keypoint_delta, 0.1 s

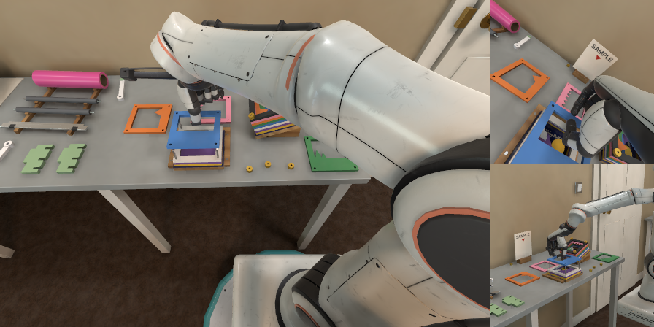R -132 462 497, -3 100 -3, -4 3 100, 1, tips 25 51 154, 26 82 156, 9 64 89, -14 60 80, -31 60 72. Base. Head 0 54. Camera 1329, 0 81 58, 100 0 0

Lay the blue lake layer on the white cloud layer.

R501503500499501504500501495t501510495i502490495m500499501r500500500l501500500 B500500500
